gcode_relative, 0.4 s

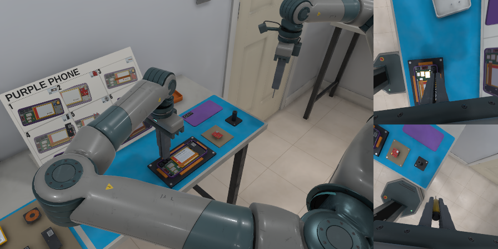R 460 -288 999, 0 0 -100, 36 -93 0, 14. L 559 161 898, 0 0 -100, 100 4 0, 3. Base. Camera 83 537 1545, 53 -53 -66, -70 -71 0

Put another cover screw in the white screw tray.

T1 G91 G1 X0.0 Y0.3 Z0.1 A0.0 B0.0 C0.0 S0.0
T2 G91 G1 X28.2 Y98.0 Z-0.2 A0.1 B-0.1 C4.0 S5.5
